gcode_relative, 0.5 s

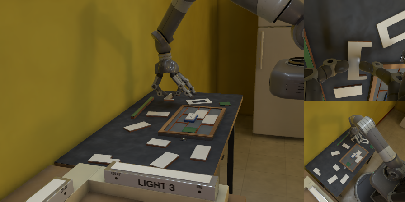R 636 -148 49, -10 -1 -99, -99 -9 10, 20, tips 0 -23 158, 30 111 167, 0 20 160, -30 112 167. Base. Camera 50 1175 462, 44 -85 -29, -89 -45 -5

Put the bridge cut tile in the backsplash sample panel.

G91 G1 X-69.9 Y106.5 Z4.3 A0.2 B0.0 C0.2 S4.9
